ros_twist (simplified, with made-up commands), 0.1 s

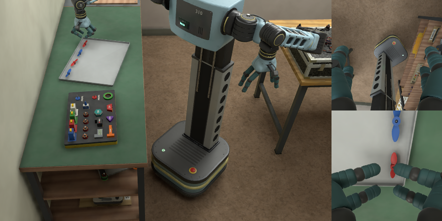R 244 -645 924, -4 -1 -100, 55 -84 -1, 16, tips 19 -15 108, 19 16 108, -19 17 108, -19 -17 108. L 234 420 1174, 0 0 -100, 80 -60 0, 112, tips 19 66 131, 19 -66 131, -19 -66 131, -19 66 131. Base. Camera 1289 816 2046, -56 -45 -70, -65 76 3

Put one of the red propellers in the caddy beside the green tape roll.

right_twist: {linear: {x: -0.011, y: -0.014, z: -0.107}, angular: {x: 0.02, y: -0.09, z: 0.04}}
right_gripper: {position: 0.017}
right_thumb: {thumb_x: 0.000, thumb_y: 0.000, thumb_z: 0.000}
right_index: {index_x: 0.000, index_y: 0.000, index_z: 0.000}
right_middle: {middle_x: 0.000, middle_y: 0.000, middle_z: 0.000}
right_ring: {ring_x: 0.000, ring_y: 0.000, ring_z: 0.000}
left_twist: {linear: {x: 0.000, y: 0.000, z: 0.000}, angular: {x: 0.00, y: 0.00, z: 0.00}}
left_gripper: {position: 0.112}
left_thumb: {thumb_x: 0.000, thumb_y: 0.000, thumb_z: 0.000}
left_index: {index_x: 0.000, index_y: 0.000, index_z: 0.000}
left_middle: {middle_x: 0.000, middle_y: 0.000, middle_z: 0.000}
left_ring: {ring_x: 0.000, ring_y: 0.000, ring_z: 0.000}
cmd_vel: {linear: {x: 0.000, y: 0.000}, angular: {z: 0.00}}
